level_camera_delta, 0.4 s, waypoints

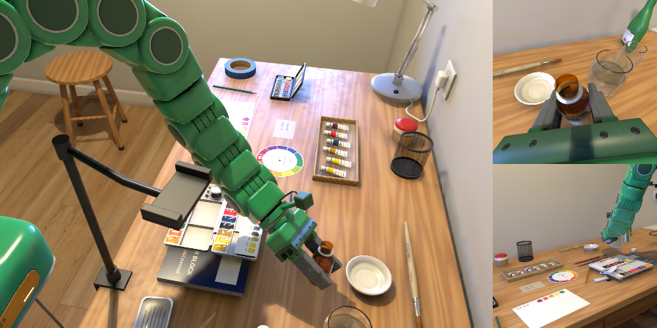R 155 644 414, 68 47 -56, -50 -25 -83, 43. Camera 725, 0 67 74, 100 -1 0

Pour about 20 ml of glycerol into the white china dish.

R548500486477477512492
